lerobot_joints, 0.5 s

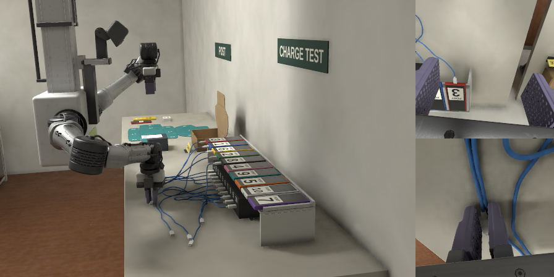R joints 92 71 -108 137 78 -78 164, 345 -299 17, 0 0 -100, 99 -13 0, 12. L joints 122 51 -79 124 128 -106 81, 330 207 347, 0 0 -100, 0 100 0, 94. Torso joints 259. Base. Camera 473 -1931 613, 5 97 -23, 100 -6 -3
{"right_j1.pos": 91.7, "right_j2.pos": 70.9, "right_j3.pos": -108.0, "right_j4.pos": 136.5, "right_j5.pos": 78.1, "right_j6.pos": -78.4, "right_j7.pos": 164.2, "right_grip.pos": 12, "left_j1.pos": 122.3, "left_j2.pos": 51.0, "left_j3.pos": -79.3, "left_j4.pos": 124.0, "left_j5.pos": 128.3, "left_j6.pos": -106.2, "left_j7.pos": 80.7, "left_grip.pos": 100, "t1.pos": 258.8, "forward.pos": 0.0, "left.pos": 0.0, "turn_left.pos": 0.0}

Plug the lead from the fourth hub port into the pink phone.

{"right_j1.pos": 95.4, "right_j2.pos": 70.9, "right_j3.pos": -104.7, "right_j4.pos": 135.3, "right_j5.pos": 84.5, "right_j6.pos": -82.3, "right_j7.pos": 154.5, "right_grip.pos": 0, "left_j1.pos": 122.3, "left_j2.pos": 50.9, "left_j3.pos": -79.3, "left_j4.pos": 123.9, "left_j5.pos": 128.3, "left_j6.pos": -106.3, "left_j7.pos": 80.7, "left_grip.pos": 100, "t1.pos": 258.8, "forward.pos": 0.1, "left.pos": 0.0, "turn_left.pos": 0.0}
